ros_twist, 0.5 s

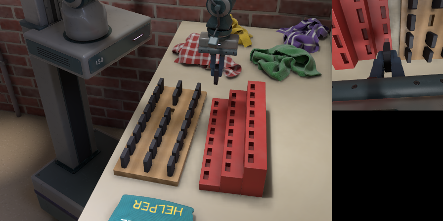R 525 78 166, 0 0 -100, -91 -41 0, 11. Base. Camera 1021 -840 821, -48 63 -61, 81 59 -3

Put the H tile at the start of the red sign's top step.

twist: {linear: {x: 0.148, y: 0.113, z: 0.024}, angular: {x: 0.02, y: 0.00, z: 0.06}}
gripper: {position: 0.000}
cmd_vel: {linear: {x: 0.000, y: 0.000}, angular: {z: 0.000}}
